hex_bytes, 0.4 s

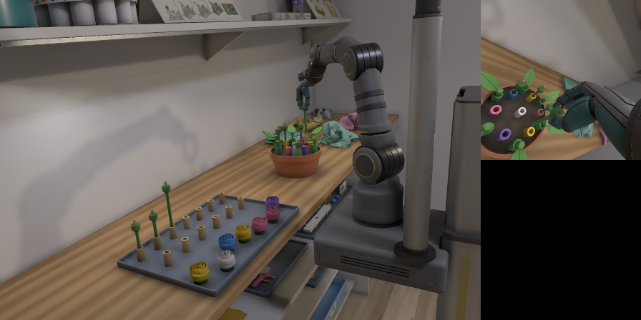R 217 269 1465, 1 100 0, -36 0 93, 15, tips 13 26 104, 20 53 106, 5 55 105. Base. Camera 524, -2 30 95, 100 8 0

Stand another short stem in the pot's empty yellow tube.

7588098E780980A825FFD800800800800800800800800800800800800
